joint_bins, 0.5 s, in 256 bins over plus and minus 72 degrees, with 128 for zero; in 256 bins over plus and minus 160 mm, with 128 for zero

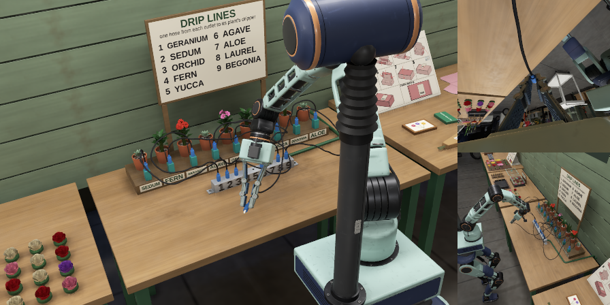R joints 21 40 33 106 12 62 42, 393 162 104, -42 44 -80, -66 -75 -7, 12. Torso joints 330. Base. Camera -688 583 984, 81 -28 -52, -37 -93 -8

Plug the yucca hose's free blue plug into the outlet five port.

138 92 134 140 118 111 101 1 128 128 128 128
